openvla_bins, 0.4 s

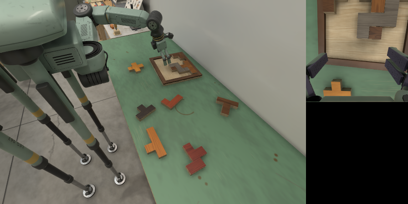R 66 -283 918, 24 48 84, 36 76 -54, 120. Base. Camera 598, -2 -66 -75

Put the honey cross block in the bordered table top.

36 125 136 106 106 137 255 128 128 128
